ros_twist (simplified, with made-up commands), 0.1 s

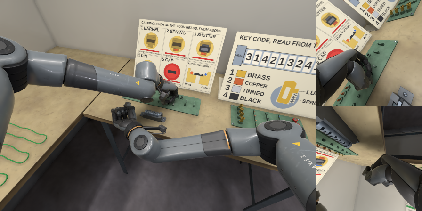R 529 191 918, 81 37 46, 16 61 -78, 0, tips 38 63 102, 25 42 64, 6 40 65, -13 37 59. L 625 11 834, 0 0 -100, -74 67 0, 0, tips 17 -39 108, 24 -51 109, 6 -44 73, -13 -40 65. Base. Head 6 46. Camera 130 8 1322, 69 7 -72, 10 -99 0

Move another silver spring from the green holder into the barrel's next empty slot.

right_twist: {linear: {x: 0.000, y: 0.000, z: 0.000}, angular: {x: 0.00, y: 0.00, z: 0.00}}
right_gripper: {position: 0.000}
right_thumb: {thumb_x: 0.000, thumb_y: 0.000, thumb_z: 0.000}
right_index: {index_x: 0.000, index_y: 0.000, index_z: 0.000}
right_middle: {middle_x: 0.000, middle_y: 0.000, middle_z: 0.000}
right_ring: {ring_x: 0.000, ring_y: 0.000, ring_z: 0.000}
left_twist: {linear: {x: -0.004, y: 0.000, z: 0.014}, angular: {x: 0.00, y: 0.00, z: 0.00}}
left_gripper: {position: 0.000}
left_thumb: {thumb_x: 0.000, thumb_y: 0.000, thumb_z: 0.000}
left_index: {index_x: 0.000, index_y: 0.000, index_z: 0.000}
left_middle: {middle_x: 0.000, middle_y: -0.001, middle_z: -0.015}
left_ring: {ring_x: 0.000, ring_y: 0.000, ring_z: -0.014}
cmd_vel: {linear: {x: 0.000, y: 0.000}, angular: {z: 0.00}}
head: {pan: 0.00, tilt: 0.00}
